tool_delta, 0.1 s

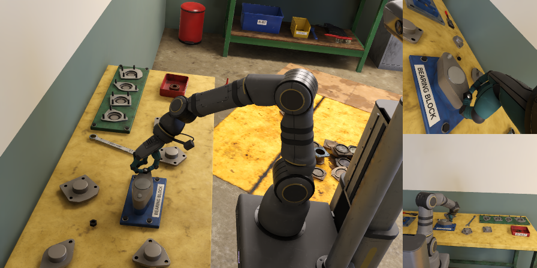R -79 771 867, -2 100 -1, -91 -3 -42, 6, tips 15 26 90, 15 51 92, 6 37 53. Base. Camera 836, 6 58 81, 99 -11 0

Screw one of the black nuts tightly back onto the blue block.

R501497501500499545494t501515492i504483490m500500500 B500500500
